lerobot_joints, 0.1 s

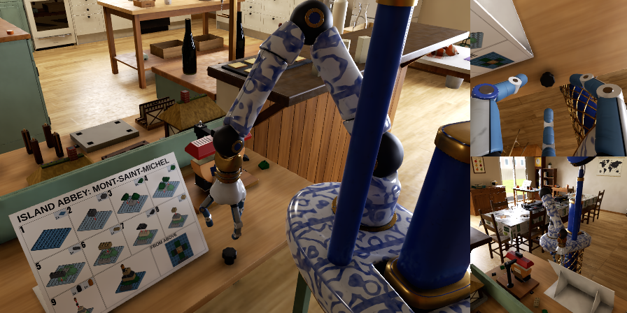R joints -27 34 47 129 -44 35 -138, 195 321 900, 0 0 -100, -42 -91 1, 77, tips 0 -47 146, 40 23 146, -41 23 146. Torso joints 575. Base. Camera -546 583 1573, 81 -30 -51, -34 -94 2
{"j1.pos": -26.8, "j2.pos": 33.5, "j3.pos": 46.7, "j4.pos": 129.2, "j5.pos": -44.2, "j6.pos": 35.1, "j7.pos": -138.4, "grip.pos": 55, "thumb_x.pos": 0.0, "thumb_y.pos": -46.8, "thumb_z.pos": 146.5, "index_x.pos": 40.2, "index_y.pos": 23.3, "index_z.pos": 146.3, "middle_x.pos": -40.7, "middle_y.pos": 23.4, "middle_z.pos": 146.3, "t1.pos": 574.8, "forward.pos": 0.0, "left.pos": 0.0, "turn_left.pos": 0.0}

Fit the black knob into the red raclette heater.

{"j1.pos": -35.2, "j2.pos": 38.3, "j3.pos": 39.9, "j4.pos": 130.1, "j5.pos": -53.4, "j6.pos": 29.2, "j7.pos": -131.9, "grip.pos": 55, "thumb_x.pos": 0.0, "thumb_y.pos": -46.4, "thumb_z.pos": 146.4, "index_x.pos": 40.4, "index_y.pos": 23.5, "index_z.pos": 146.4, "middle_x.pos": -41.0, "middle_y.pos": 23.6, "middle_z.pos": 146.4, "t1.pos": 574.8, "forward.pos": 0.1, "left.pos": 0.0, "turn_left.pos": 0.0}
